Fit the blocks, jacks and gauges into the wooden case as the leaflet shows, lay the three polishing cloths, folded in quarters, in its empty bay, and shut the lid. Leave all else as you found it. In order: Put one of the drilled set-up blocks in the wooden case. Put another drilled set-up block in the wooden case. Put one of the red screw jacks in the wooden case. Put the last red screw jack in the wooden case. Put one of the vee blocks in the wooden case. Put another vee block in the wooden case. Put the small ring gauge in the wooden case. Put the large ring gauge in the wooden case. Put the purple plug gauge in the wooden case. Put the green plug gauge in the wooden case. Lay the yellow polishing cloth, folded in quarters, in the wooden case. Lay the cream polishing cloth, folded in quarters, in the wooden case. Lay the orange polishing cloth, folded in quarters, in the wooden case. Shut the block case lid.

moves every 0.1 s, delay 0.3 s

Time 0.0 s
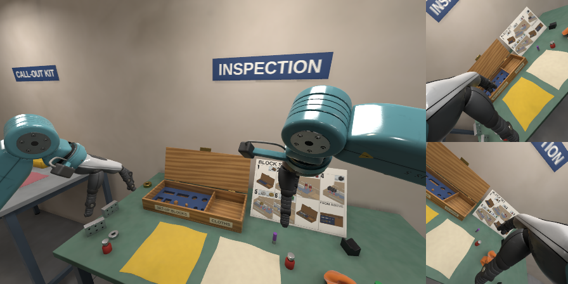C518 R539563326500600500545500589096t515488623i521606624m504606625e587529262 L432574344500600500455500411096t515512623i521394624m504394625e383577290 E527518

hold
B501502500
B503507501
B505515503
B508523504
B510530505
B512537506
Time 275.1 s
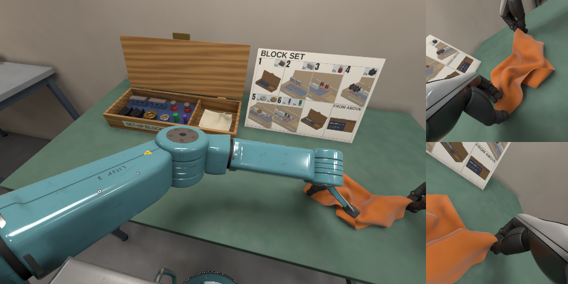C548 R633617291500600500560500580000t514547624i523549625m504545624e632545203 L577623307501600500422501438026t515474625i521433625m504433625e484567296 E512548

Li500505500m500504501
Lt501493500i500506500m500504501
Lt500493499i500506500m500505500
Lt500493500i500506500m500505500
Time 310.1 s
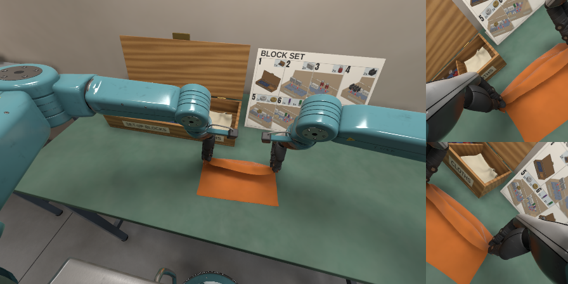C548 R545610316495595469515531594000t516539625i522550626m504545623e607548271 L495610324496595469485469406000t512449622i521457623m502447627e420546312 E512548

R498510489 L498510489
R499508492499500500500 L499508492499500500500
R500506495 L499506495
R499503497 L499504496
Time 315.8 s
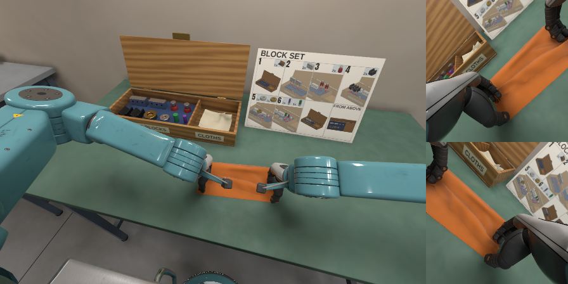C548 R544622303498599484516516597036t515521625i521572626m504572625e610556266 L492621311497599484485484402036t516478624i521427626m504427625e419554311 E512548

L497497493
L497499493
L497500492
Ri500501499 L497499492
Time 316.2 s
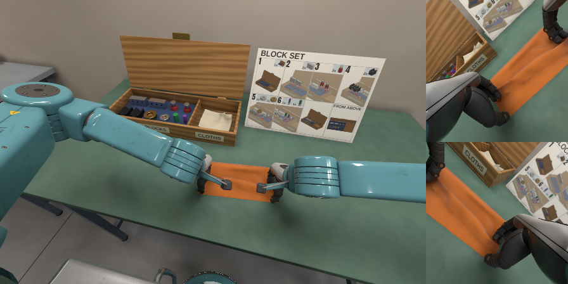C548 R544622303498599484516516597036t515521625i521572626m504572625e610556266 L491619309497599484485484402036t516478624i521428625m504427625e419553311 E512548

L497499492
L497500492
L498500493
Ri500500501m501500500 L498500495
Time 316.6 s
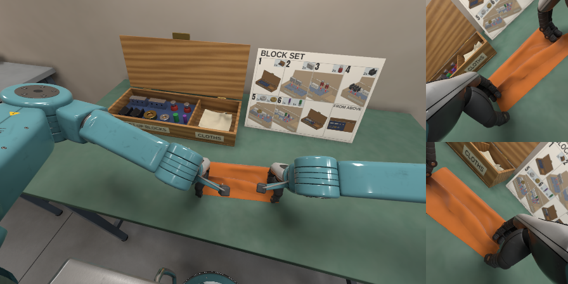C548 R544622303498599484516516597036t515521625i521572625m504572625e610556266 L490619306497599484485484402036t516478624i521428625m504427625e419554311 E512548

L499500496
L499500497
hold
hold
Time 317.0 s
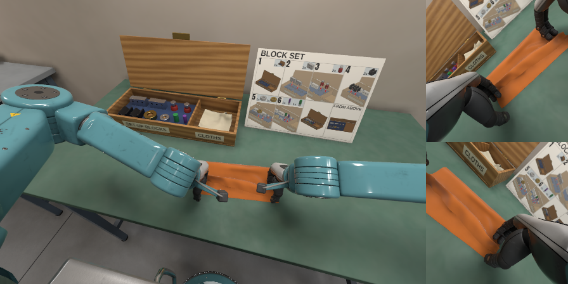C548 R544622303498599484516516597036t515521625i521573625m504572625e610556266 L489619303497599484485484402036t516478624i521428625m504427625e419555311 E512548

Ri500499500
hold
R500500500t500503500i500497500m500497500 Lt499498500i500502500m500502500
R500498500t500506499i500496499m500498499 L500498501t500497500m500501500
R500496500t500502500i500498500m500498500 L500495502t501486497i500508498m500504499
R500492501t500506499i500496499m500498500 L501491504t500501500i500499500m500499500
R500489501t501511497i500492498m500496499 L502489505t500491498i500506499m500504499
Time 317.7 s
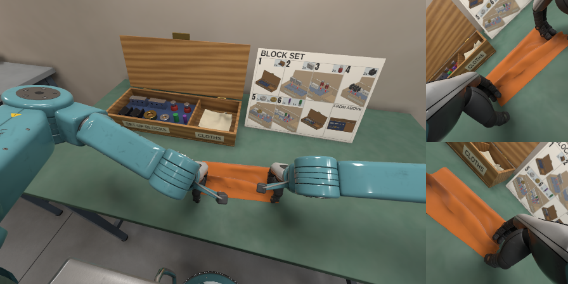C548 R544622303498599484516516597033t515523624i521571626m505571625e610556266 L489619303497599484485484402034t515478624i521428625m504428625e419554311 E512548

R501486503501500500500t500499500i500501500m499500500 L503489510502500500500t499505502i500498502m500501501
R501486506 L503492515503500500500t500497500i500502500m500501500e500491501
R501489510502499500500t499493502m500502501 L504496518503499499500t500506501i500497501m500499501e500493501
R501493514503499500500 L505499519503499499500
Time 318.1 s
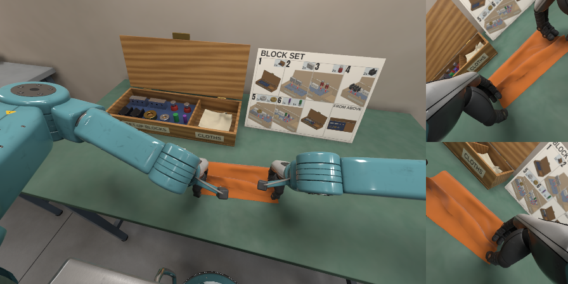C548 R544618304498599484516516597019t516531623i521564624m505567624e611554266 L490615305497599484485484402024t516470623i521433624m504431624e418552311 E512548

R502497516504499499500 L505500520504499500500
R501499518505499499500 L505500520504500499500
R501500517505499500500 L505500519504499499500
R501500517504499500500 L504500519504499499500
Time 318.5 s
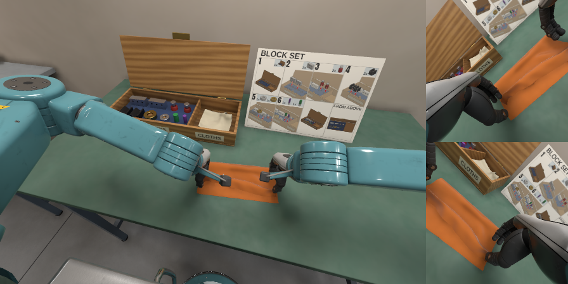C548 R544614309498599488515513598030t515524625i521569625m504569625e611552267 L491613312498599489486489402030t515475624i521431626m504430625e419550312 E512548

R502500517504499500500 L505500519503499499500
R502500517504499499500 L505501519503499500500
R501503516504499499500e497499503 L505503518504500500500e505498501
R501507514504499500500e496500503 L504505517504500499500
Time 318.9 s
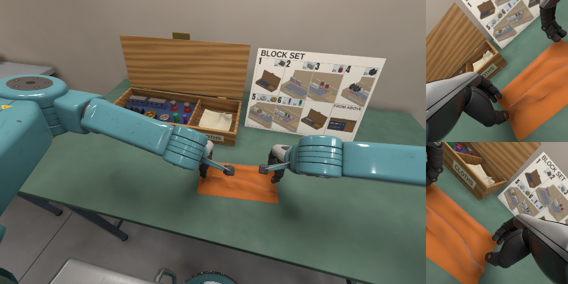C548 R545613316499600494513506599030t515524625i521569625m504570625e610552268 L494613321499600494487494401031t515476624i521431626m504430625e419550312 E512548

R501512510503500500500e498506501 L503510513
R500515505 L502516507501499500500
R500515501501500500500 L501516503501500500500
R500512500 L500513501
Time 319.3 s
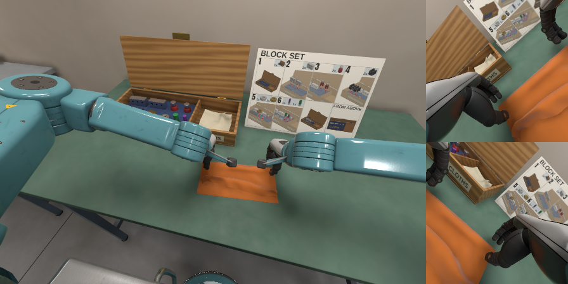C548 R545616323500600499512501599030t515524625i521569625m504570625e608553269 L495615329500600499487499401031t515476624i521431626m504430625e421551312 E512548

R500508500 L500509500
R500504500 L500506500
hold
hold
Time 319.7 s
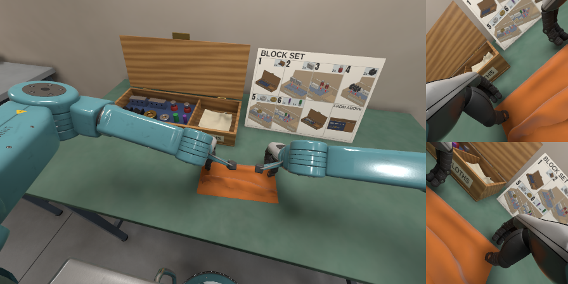C548 R545621324500600500512500599030t515524625i521569625m504570625e608556269 L496621330500600500487500401031t515476624i521431626m504430625e422554312 E512548

R500500500
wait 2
R500501500 L500501500
R500502500 L500502500
R500503500 L500503500
R500503500 L500504500
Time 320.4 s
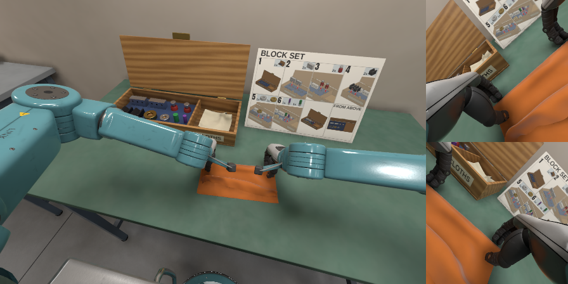C548 R545622324500600500512500599030t515524625i521569625m504570625e608556269 L496622330500600500487500401031t515476624i521431626m504430625e422555312 E512548

R500503500 L500504500
R500504500 L500504499
hold
Lt500500501
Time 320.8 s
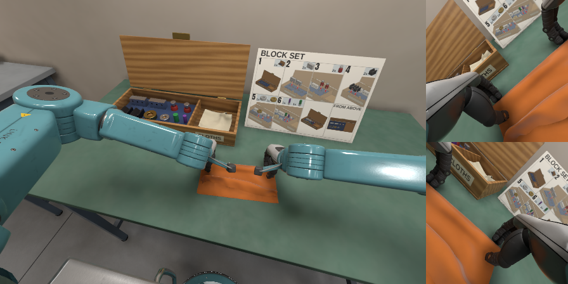C548 R545623324500600500512500599030t515524625i521569625m504570625e608557269 L496623330500600500487500401031t515476624i521431626m504430625e422555312 E512548

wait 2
Rt501506500i500496500m500495500 L499504500t500496500i500506500m500505500
Lt501495500
R501503500t501506500i500496500m500495500 L499503501i500506500m500505500
Rt500506500i500496500m500495500 Lt500495500i500506500m500505500
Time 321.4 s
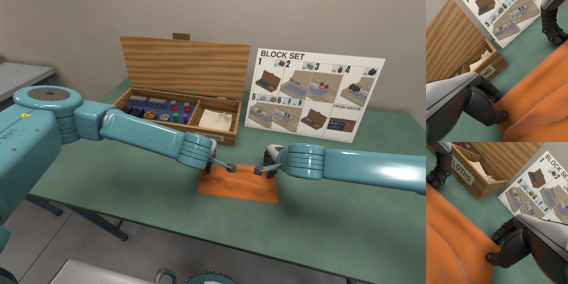C548 R545623324500600500512500599030t514525624i521569625m504569625e607557269 L496623330500600500487500401030t515475624i521431626m504430625e422555312 E512548

R501503501t500505500i500496500m500495500 Lt500495500i500506500m500505500
Rt500505500i500496500m500495500 Lt500495500i500506500m500505500
Rt500506500i500495500m500495500 Lt500495500i500507500m500506500
Rt500506500i500495500m500495500 Lt500495500i500507500m500506500
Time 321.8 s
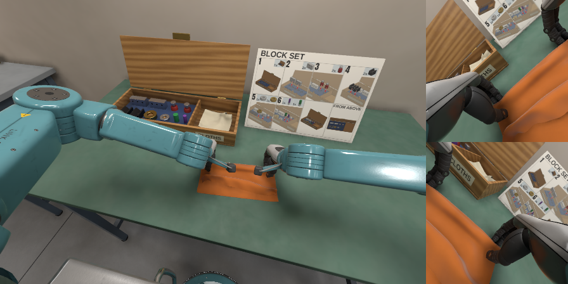C548 R545623324500600500512500599018t515530625i521564625m504563626e608557269 L496623330500600500487500401018t515471625i521439626m504437626e422555312 E512548

Rt500506500i500495500m500494500 Lt500494500i500507500m500506500
Rt500506500i500495500m500494500 L500504500t500494500i500508499m500506500
R501503500t500507499i500495500m500494499 Lt500493499m500506499
Rt500508499i500494500m500493499 L499504500t501498499m500506499
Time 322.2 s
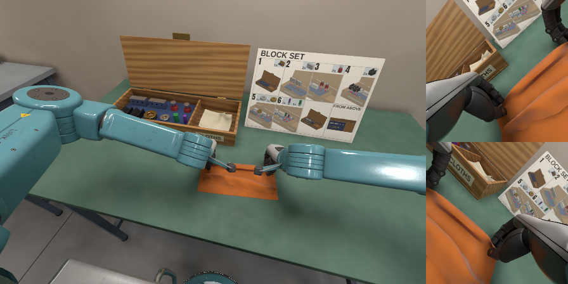C548 R545623324500600500512500599007t515536625i521558625m504557626e608557269 L496623330500600500487500401006t515466625i521446626m504444626e422555312 E512548

Rt500503499i500494499m500493499 L499504500t501491497i499504498m500503498
R501503500i500493499m500496499 Lt503477492i498513495m501507496
Rt501512496i500493497m500495497 L499503500t505465484i497520490m501510494
Rt503526490i499486494m501492495 Lt506462481i497524487m501511493
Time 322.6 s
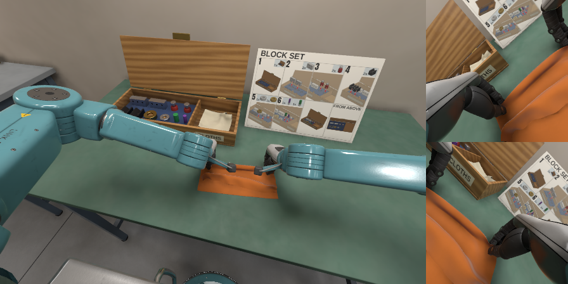C548 R545623324500600501512499599001t515538626i521554626m504552627e608557269 L496623330500600500487500401001t514465625i522450625m504449626e422555312 E512548

Rt504538482i497478489m501487492 Lm501511494
Rt505541479i496476488m501486492
hold
L499504500
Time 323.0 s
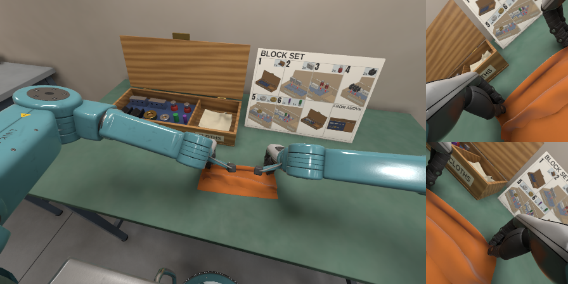C548 R545623324500600501512499599000t515538625i523551625m504551626e608557269 L496623330500600500487500401000t515463625i522451625m504451624e422555312 E512548

hold
R501504500i497477487
hold
hold
R501503500
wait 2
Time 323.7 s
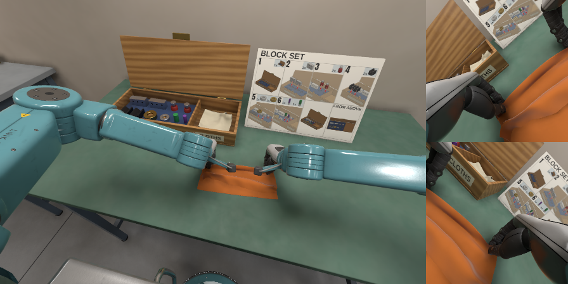C548 R545623324500600501512499599000t515539625i521551626m506551626e607557269 L496623330500600500487500401000t514462625i522451625m502452624e422555312 E512548

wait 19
R501501500499500500500 L499502499
R501498499498500500500 L499499499499500501500
R501493499498500500500 L499494499498500501500
R501488498497501500500 L499489498497500501500
R500483497496501500500 L498484498497500500500
R499480496496501500500 L498481498497500500500
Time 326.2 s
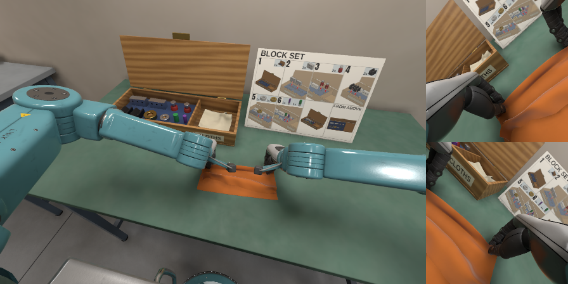C548 R545622323499600499512501599000t515539625i521551626m506551626e608556269 L496622330500600499487499401000t514462625i522451625m503453624e422555312 E512548

R499480494496501500500 L498481496496500501500
R499481491495501500500 L498482493496501501500
R498482489495501500500 L498482492496501501500
R498483488496501500500 L497483491496502501500e497486500
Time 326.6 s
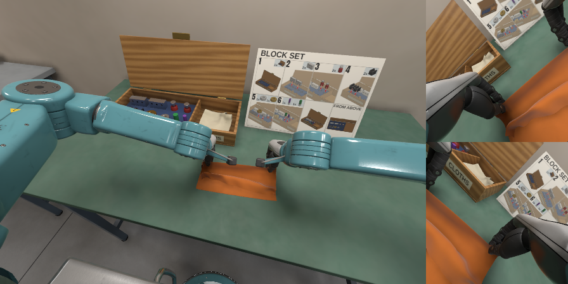C548 R545614322499600494513506599000t515539625i521551626m506551626e608551269 L495615328499600495487495401000t514462625i522451625m502453624e420551312 E512548

R498484487496502501500 L497484490496502501500
R497485486496502501500 L497484489496501501500
R497485486496502500500 L497484489496501501500
R497485486496501500500 L497485489496502501500
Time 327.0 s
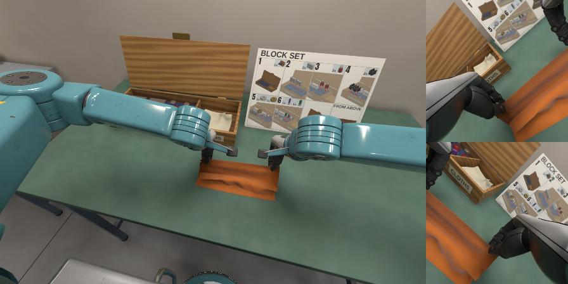C548 R544607317498599488515512598000t515539625i521551626m506551626e609547269 L494607325498599489485489402000t514462625i522451625m502453624e419545312 E512548

R497486485496501501500 L496487487496502501500
R497487484496502501500 L496487486496501500500
R496490482 L496488485497501500500
R496491482497501500500 L496490484497502501500
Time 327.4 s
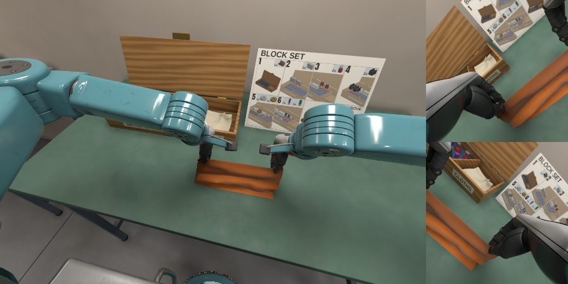C548 R543601311497599483517517597000t515539625i521551626m506551626e609544269 L493602320497599484484484403000t514462625i522451625m502453624e418543312 E512548

R497492481497501500500 L496492483
R496493481497501500500 L496492482497501501500
R496493480497501500500 L496493482497501501500
R496493481 L496493483
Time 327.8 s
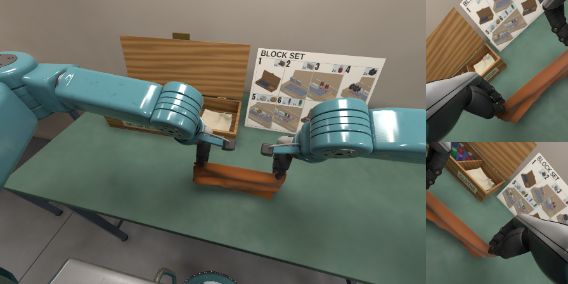C548 R541596303496598479519522596000t515539625i521551626m506551626e609541269 L492596313496598479481479404000t514462625i522451625m502453624e417540311 E512548

R497494484498501500500 L497494485498501500500e501492499
R498496487498501501500 L497496488498501500500e499494499
R498497491 L498498492
R499498495499500500500 L499498495
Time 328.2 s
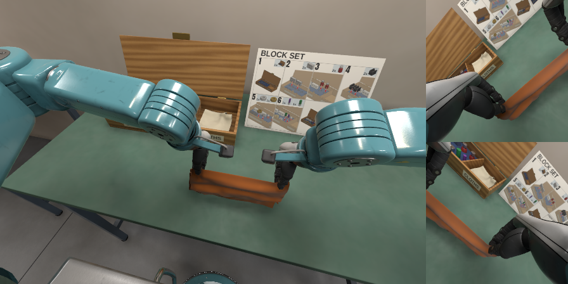C548 R539593295495597476520524595000t515539625i521551626m506551626e609539269 L490593305495597477481476405000t514462625i522451625m502453624e416538311 E512548

R499500498
hold
hold
hold
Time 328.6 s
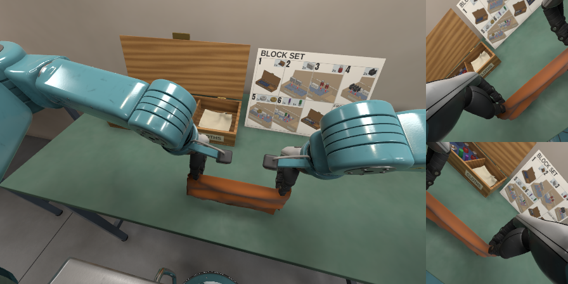C548 R538591291495597475521526594000t515539625i521551626m506551626e609539269 L489592302495597475480475405000t514462625i522451625m502453624e416537311 E512548

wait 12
R501501501 L500502501
R501503502 L500504502499501500500
R501507504 L501507504
R501509506 L501508507
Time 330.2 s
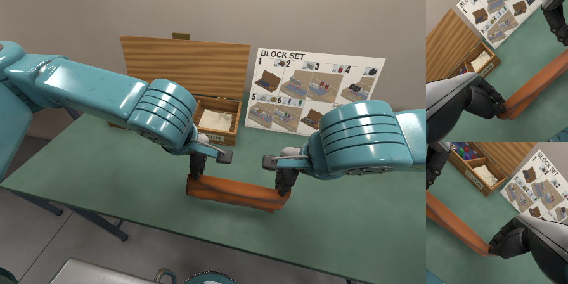C548 R538592292495597475521526594000t515540625i521551626m506551626e609539269 L489592302495597475480475405000t514462625i522451625m502453624e416537311 E512548

R502510509 L502509510
R503510512 L503510513
R503509515 L503509515
R503507516 L503507516
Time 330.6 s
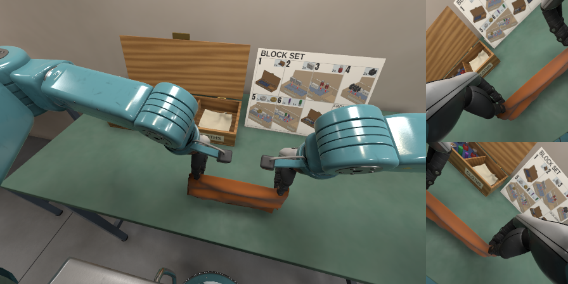C548 R539595294495597474521526594000t515540625i521551626m506551626e609541269 L490595305494596474479474406000t514462625i522451625m502453624e416539311 E512548

R504506516 L503507515
R504506515 L503507515
R504507515 L503507516
R503508515 L503507516
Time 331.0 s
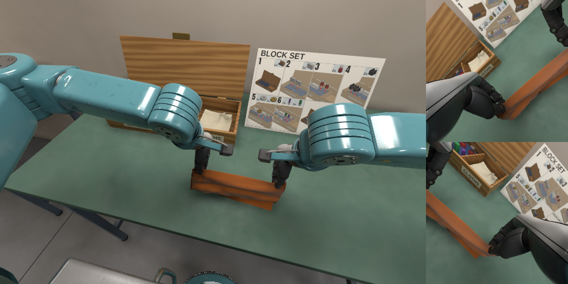C548 R540599301495596474521526594000t515540625i521551626m506551626e608543270 L491599311494596474479473406000t514462624i522451625m502453624e416542311 E512548

R503509515 L503509515
R504509514501500500500 L503510514
R504510513 L503511513
R503512512 L503511512501500500500
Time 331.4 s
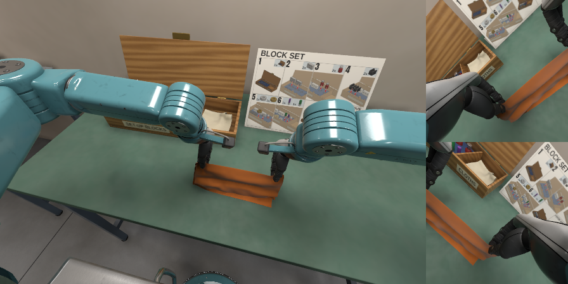C548 R541602307495596474521526594000t515540625i521551626m506551626e608545270 L493602318494596474479473406000t514462624i522451625m502453624e417544311 E512548

R503512512501500500500 L502512512e503503501
R503512512e497503502 L502512512501500500500
R503513512501500500500 L502512512
R502513511502500500500 L502513511501500499500
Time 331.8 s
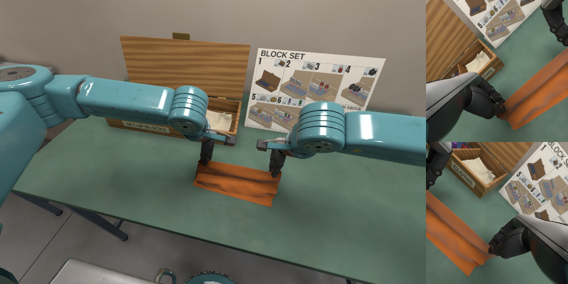C548 R543607312495597475521526594000t515540625i521551626m506551626e607547270 L494607323494597475479474406000t514462624i522451625m502453624e418546312 E512548

R502514510 L502514511502500499500
R503513511 L502514510
R503513510502500500500 L502513510502500500500
R502514510 L502513510
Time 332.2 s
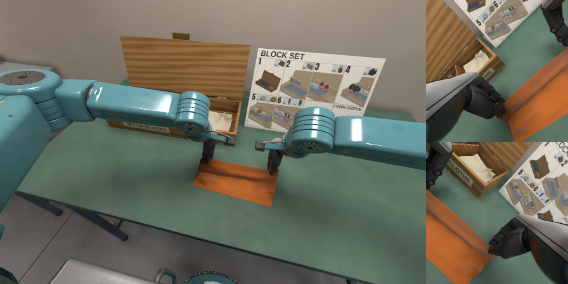C548 R544612317495597477521524595000t515540625i521551626m506551626e606549271 L495612328495597476479475405000t514462625i522451625m502453624e420549312 E512548

R502513510502500499500 L502513510502500499500
R503512511503500499500 L502513511503500499500
R502510509503500499500 L502510510503500499500
R502508508503500500500 L502508508503500500500
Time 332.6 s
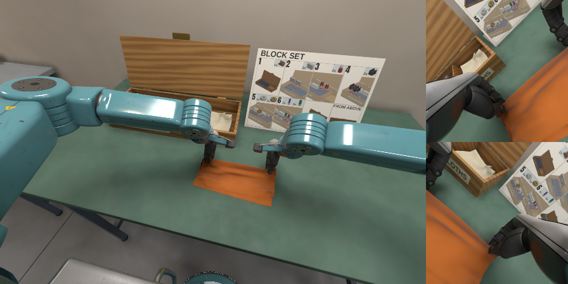C548 R545618322495598479521522595000t515540625i521551626m506551626e605552272 L496618332495597478479478405000t514462625i522451625m502453624e421552312 E512548

R502505506 L501505505
R501503503501500500500 L501502503501500499500
L500501502t506463481
hold
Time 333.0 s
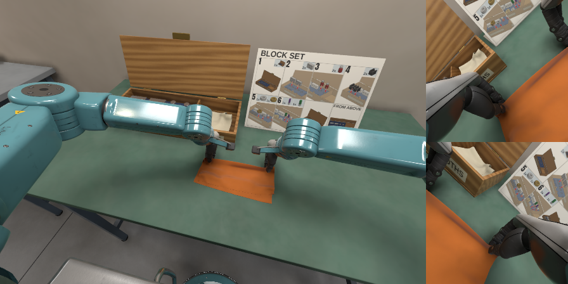C548 R546622326496598482521518596000t515540625i521551626m506551626e604554272 L497622336495598482479481404000t514462625i522451625m502453624e422554312 E512548

hold
hold
hold
hold
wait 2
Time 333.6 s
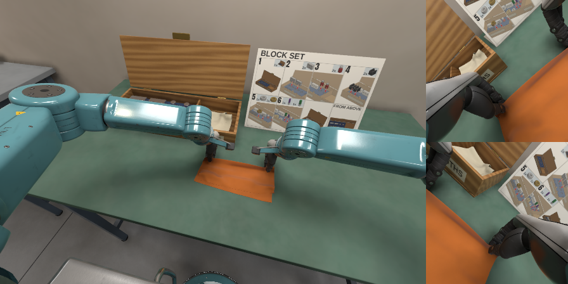C548 R546622326496598483521518596000t515539625i521551626m506551626e604555272 L497622336496598482479482404000t514462625i522451625m502452624e422554312 E512548

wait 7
R501500501t505535482i498479489m499488493 Lt505466483i497521489m502507495
R501499502t503517492i499493496m499500497 L500500501t503483493i499506497m501497499
Rt501493498i500512500m500516500 L500499502t501506499i500486500m502483501
R500499502t501482499i500514499m501520500 L501499502t501516500i500480501m502479502
R500499502t500480500i500520500m501517500 L501498502t501520500i499480500m501480501
R500498503t500486501i500513500m500508499 L501498502t500513501m501490501
R500498502t500496501i500506501 L501498503
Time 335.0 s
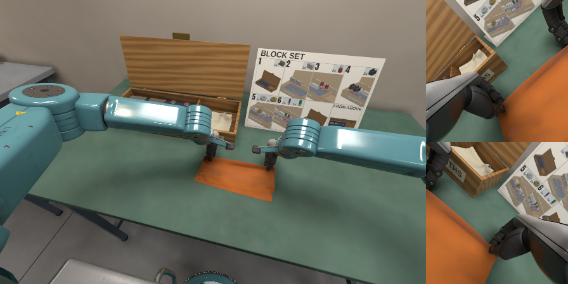C548 R546622326496598483521518596004t515539623i521556625m504560626e604554272 L497622337496598482479482404003t515462623i522445625m503443624e422554312 E512548

R500497502 L501498502i500499500
R500497502t500501500i500499500 L500497502t500499500
R500496502 L500496502
R500494501 L500494502
